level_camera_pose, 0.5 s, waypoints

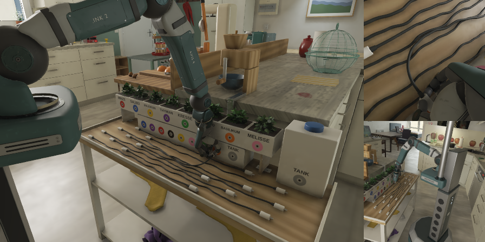R 127 477 785, 67 72 -16, -60 66 45, 0, tips 19 37 105, 19 60 107, 6 45 63. Base. Camera 504, 0 39 92, 100 1 0
R532619446567572484440566545000t500500500i500500500m500500500 B500500500

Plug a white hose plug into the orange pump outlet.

R533618447564574482436565541000t502523482i506473479
